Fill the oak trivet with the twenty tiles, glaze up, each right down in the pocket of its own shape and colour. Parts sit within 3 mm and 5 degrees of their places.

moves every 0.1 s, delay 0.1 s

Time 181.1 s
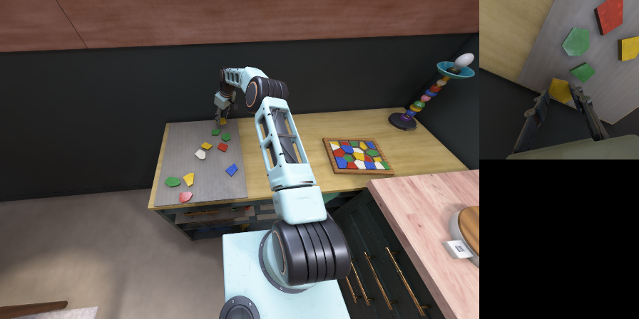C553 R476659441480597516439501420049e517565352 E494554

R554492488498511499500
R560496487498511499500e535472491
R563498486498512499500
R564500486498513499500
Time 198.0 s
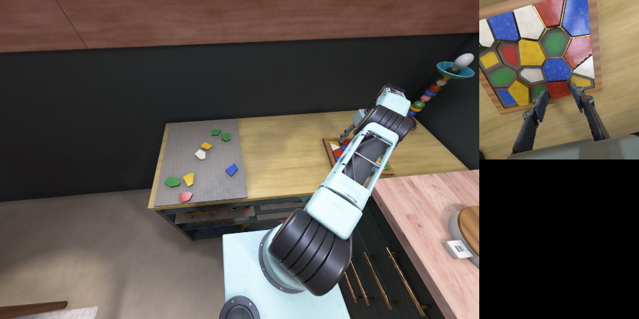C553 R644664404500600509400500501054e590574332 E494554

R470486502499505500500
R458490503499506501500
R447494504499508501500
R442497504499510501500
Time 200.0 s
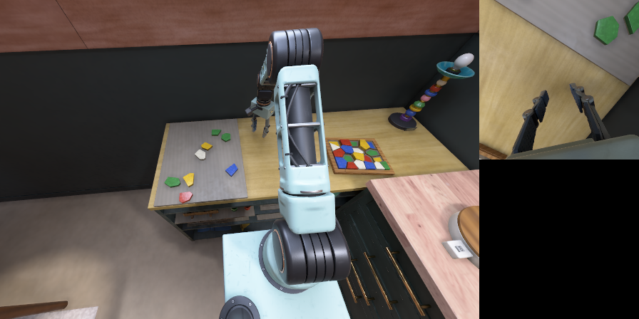C553 R523658414501600503423499564054e525536340 E494554

R439500504499510501500
R441500505499509500500
R445502504499508500500
R454503503499508501500
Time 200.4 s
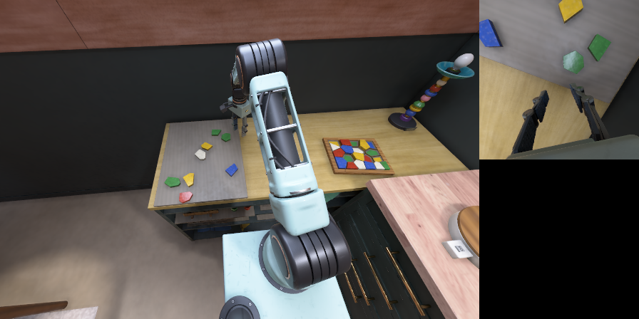C553 R497658416501600501434500575054e510541341 E494554

R466505503500506501500
R475507502500504500500
R485510501500502500500
R493510501
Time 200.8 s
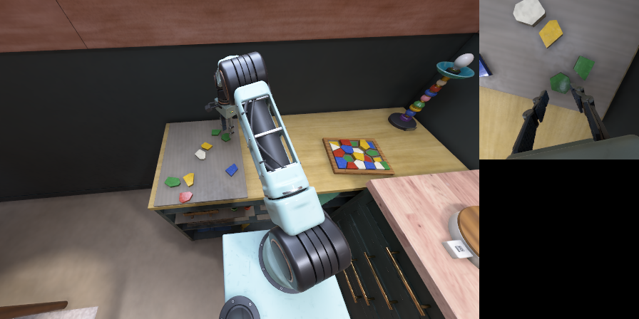C553 R483660417502600500440501580054e502548341 E494554

R498509501
R499507500
hold
hold
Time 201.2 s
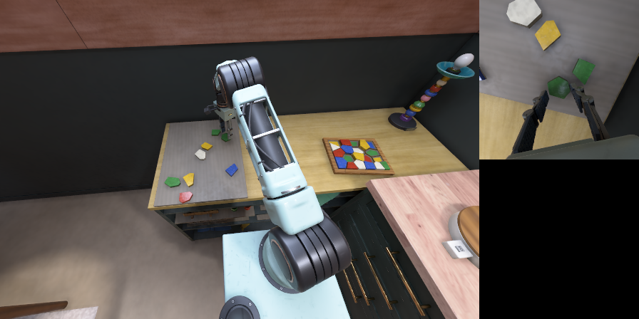C553 R482664417501600500440500580054e501550342 E494554

hold
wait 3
R500505500500501500511
R500509500
R500509501
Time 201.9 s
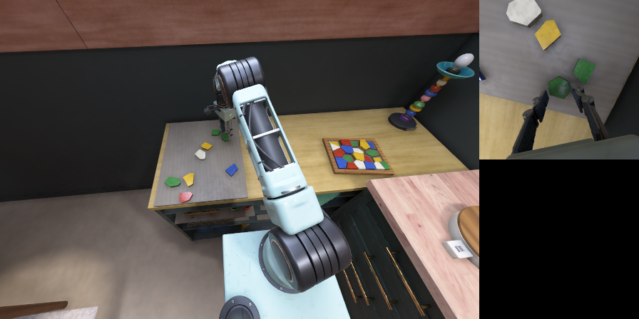C553 R482665417501600500440500580057e501551343 E494554

R500506501
R500503500
hold
hold
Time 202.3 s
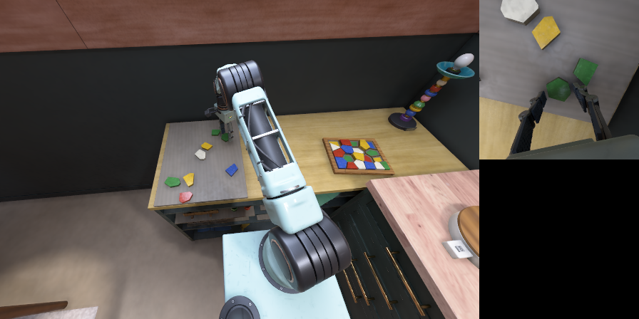C553 R482668417501600500441500581065e500553343 E494554

hold
R500500500500500500479
hold
hold
hold
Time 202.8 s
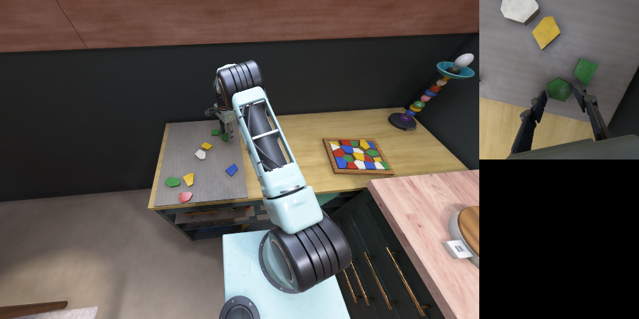C553 R482668417501600500441500581056e500553343 E494554

hold
hold
hold
hold
R500494500
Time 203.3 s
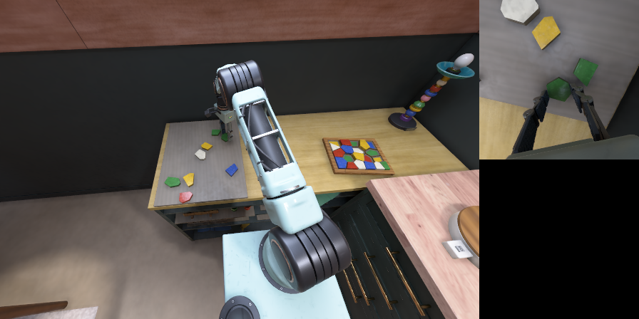C553 R482668417501600500441500581052e500553343 E494554

R502487499500499500500
R508483498500497500500
R516483496500493500500
R528486494500488500500
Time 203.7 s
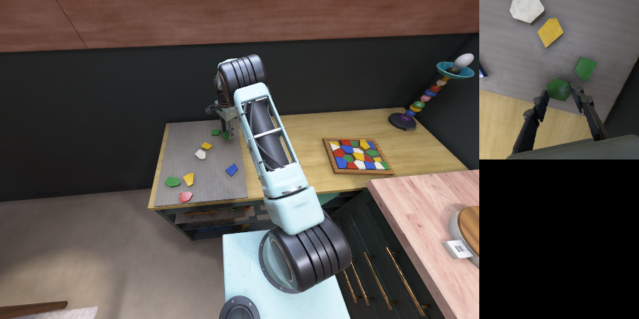C553 R485662416501600501438500578052e501549342 E494554

R540490491500483500500
R550494488499478500500
R556497487499476500500
R558499486499475500500
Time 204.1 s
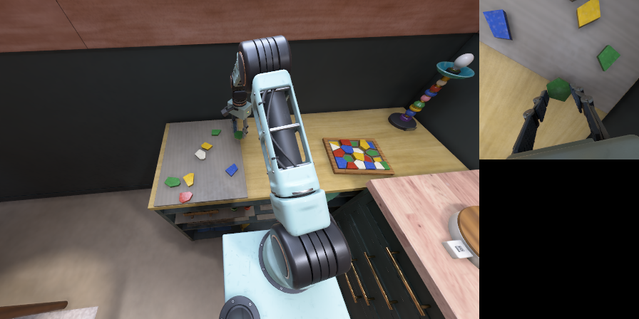C553 R503658412501600501418500558052e512539340 E494554

R559499486500474500500
R558499486500474500500
R557500486499475500500
R558500487499475499500
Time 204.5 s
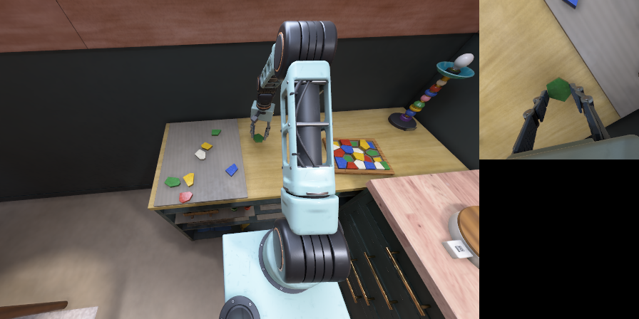C553 R529658406500600500403500522052e528532338 E494554

R558500487500475499500
R558500486500474500500
R559499486500474500500
R558499486500475500500
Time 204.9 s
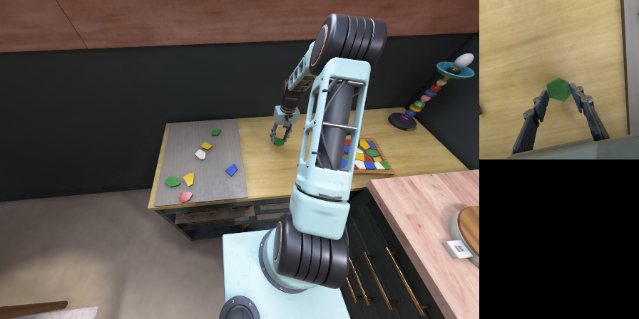C553 R554658400500600500401500484052e545530334 E494554

R559500486500475500500
R559500486500474500500
R558500487500474499500
R559500486500474499500e539508484
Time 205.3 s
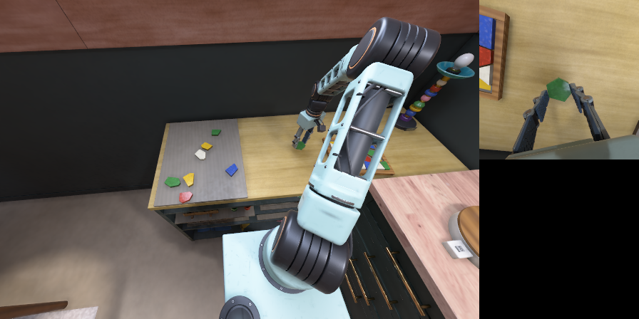C553 R580658393500600500415500448052e562531329 E494554

R558500486500475500500e539510483
R559500486501475500500
R559500486501474500500
R557499487500474500500
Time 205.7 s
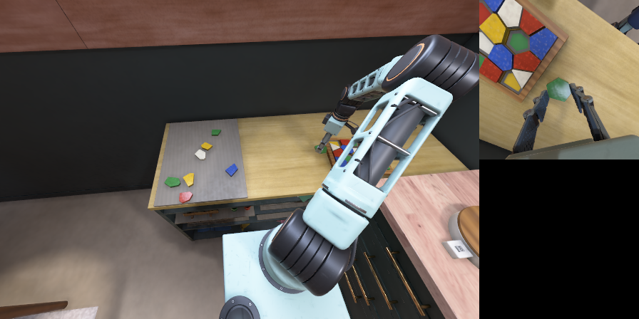C553 R606658387500600500441500419052e579535322 E494554

R556500487500475499500
R552501488500477499500
R546501489500480499500
R534502492501485499500
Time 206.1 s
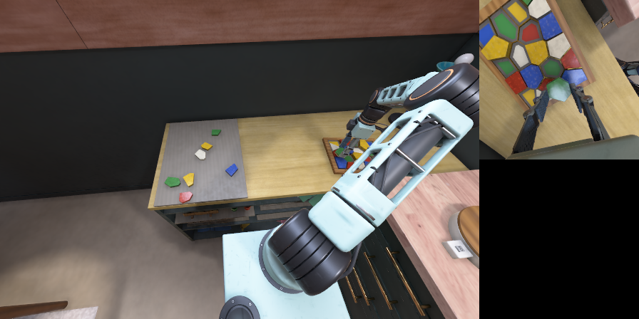C553 R629659382500600499473499404052e592543316 E494554

R523504494501490499500
R513505497500494500500
R507505499500496500500
R503505500
